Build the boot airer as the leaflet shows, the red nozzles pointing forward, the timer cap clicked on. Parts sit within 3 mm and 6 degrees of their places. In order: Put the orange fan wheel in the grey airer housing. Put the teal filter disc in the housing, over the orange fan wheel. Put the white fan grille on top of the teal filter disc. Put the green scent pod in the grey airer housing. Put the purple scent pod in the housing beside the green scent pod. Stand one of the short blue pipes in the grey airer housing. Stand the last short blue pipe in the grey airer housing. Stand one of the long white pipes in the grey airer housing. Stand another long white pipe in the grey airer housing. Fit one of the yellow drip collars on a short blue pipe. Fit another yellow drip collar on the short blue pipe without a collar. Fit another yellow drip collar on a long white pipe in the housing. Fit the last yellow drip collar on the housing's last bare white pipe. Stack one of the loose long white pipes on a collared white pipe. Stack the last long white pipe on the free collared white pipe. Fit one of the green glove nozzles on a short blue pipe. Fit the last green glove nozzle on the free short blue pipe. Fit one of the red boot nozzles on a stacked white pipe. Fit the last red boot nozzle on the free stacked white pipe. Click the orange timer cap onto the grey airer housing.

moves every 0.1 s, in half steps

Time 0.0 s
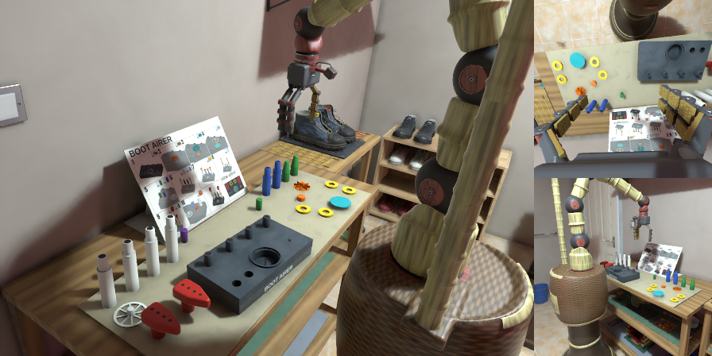C526 R527593528499600500441500420132e585481452

R502498499500500500460
R504500503500500500460
R505504509500500500460
R506516520
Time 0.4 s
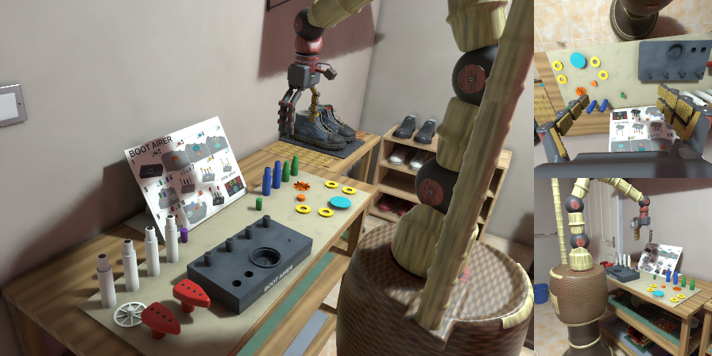C526 R528594530499600500441500420125e584481453

R509532529500500500460
R512552544500500500460
R514566556500500500460
R517574563500500500460
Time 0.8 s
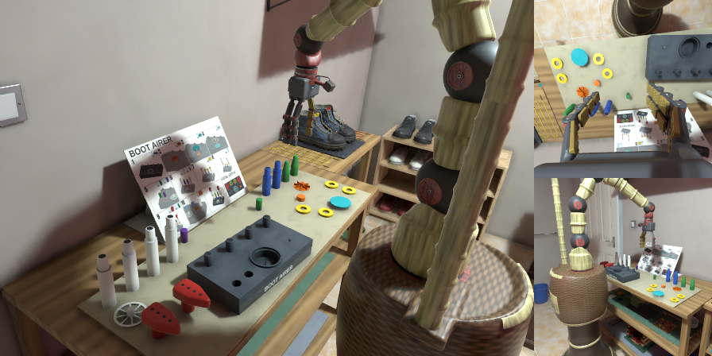C526 R529606540500600499441499420090e580484462

R518574569503502501460
R519576571503502501460
R518574574503500501460
R517574575502500499462
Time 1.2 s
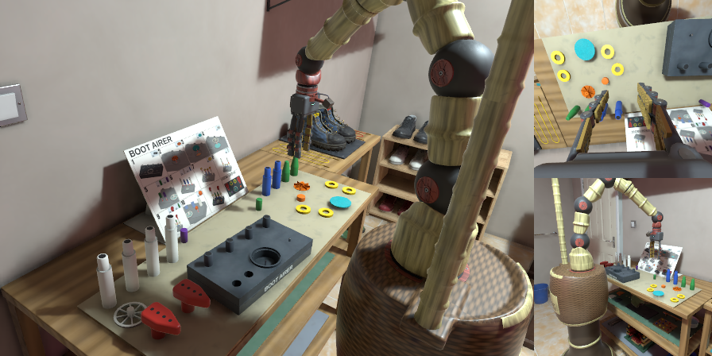C526 R533622555500600500440499420054e574492478

R519572576
R517572577
R517570577503502501500
R518570578
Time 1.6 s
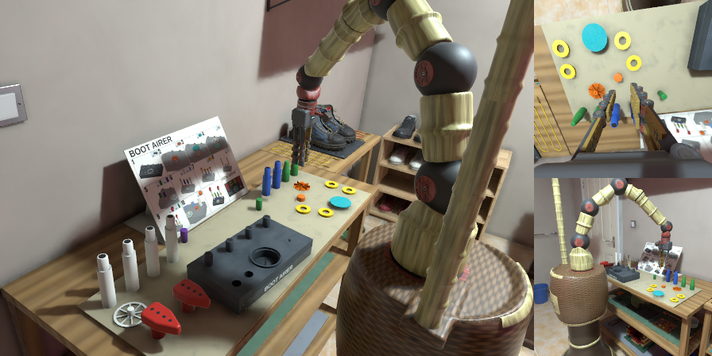C526 R537638572500600499439499421030e571503495

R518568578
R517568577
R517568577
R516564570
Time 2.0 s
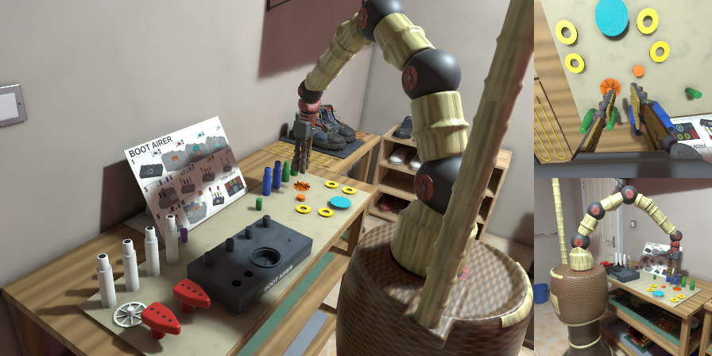C526 R540653589500600499439499421030e569517510

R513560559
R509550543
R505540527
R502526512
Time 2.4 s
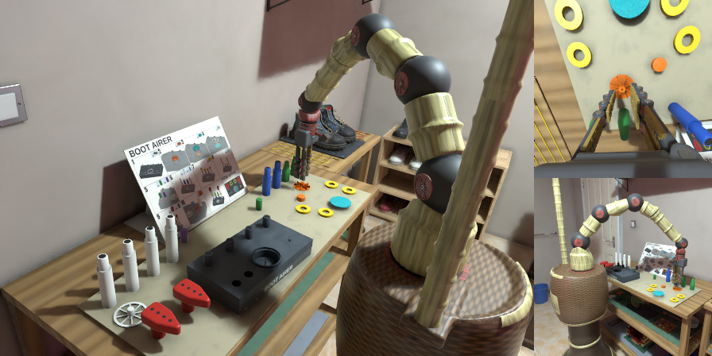C526 R542664597500600499439500421030e569528519

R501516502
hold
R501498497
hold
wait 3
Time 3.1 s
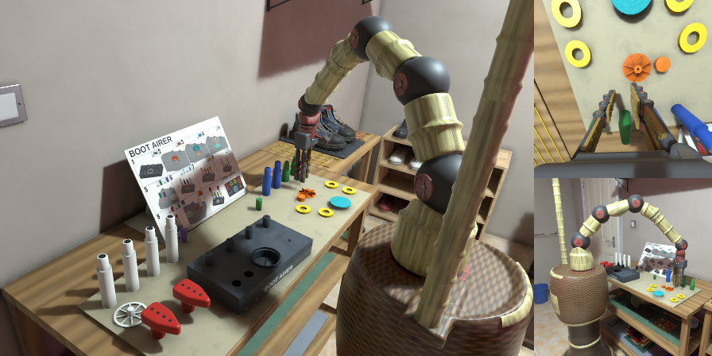C526 R542665598500600500439500421030e569530520

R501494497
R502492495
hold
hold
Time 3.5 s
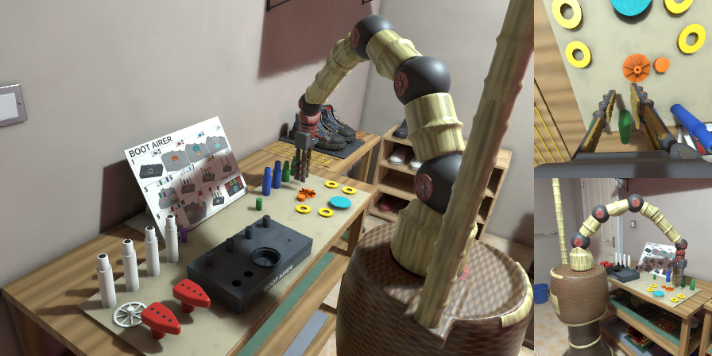C526 R542665597500600500439500421030e569529520

hold
R500486496500512500500
R501478493500526500500
R502474487500534500500
